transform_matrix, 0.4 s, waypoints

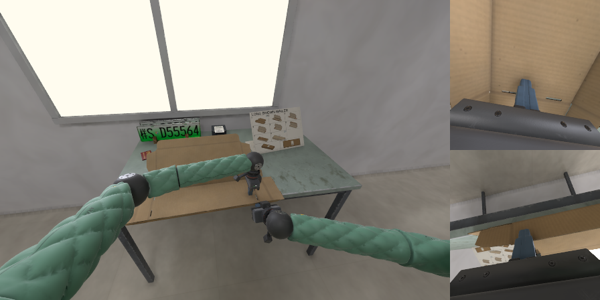R 608 -233 906, 81 4 -59, -4 100 0, 0. L 721 -230 875, 0 0 -100, 100 1 0, 0. Base. Camera 148 -18 1537, 83 -11 -55, -14 -99 0
right matrix: -0.585 -0.044 0.810 0.608 -0.026 0.999 0.035 -0.233 -0.811 -0.001 -0.585 0.906; gripper: 0.000
left matrix: -0.008 1.000 0.004 0.721 1.000 0.008 -0.002 -0.230 -0.002 0.004 -1.000 0.875; gripper: 0.000
base: 0.000 0.000 0.000

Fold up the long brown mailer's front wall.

right matrix: -0.573 -0.041 0.818 0.661 -0.024 0.999 0.033 -0.231 -0.819 -0.001 -0.574 0.906
left matrix: -0.005 1.000 0.000 0.718 1.000 0.005 -0.002 -0.229 -0.002 0.000 -1.000 0.863
base: 0.000 0.001 0.000
